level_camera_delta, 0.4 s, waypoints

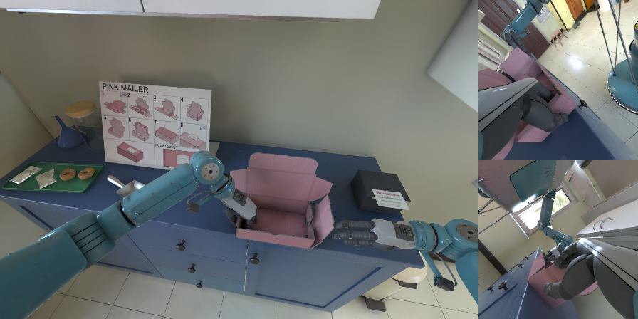R 260 485 223, -66 71 25, -73 -69 2, 42, tips 15 19 124, 21 75 126, 5 77 125. L 0 543 291, -10 100 2, -96 -10 25, 3, tips 17 -39 123, 21 -57 125, 5 -56 123. Base. Head 10 44. Camera 1361, 0 69 72, 100 0 0

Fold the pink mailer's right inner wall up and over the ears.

R546509521496499476501t500499500i500500500m499499500 L499504499500500501497t503465480i499522489m500509495 B500500500
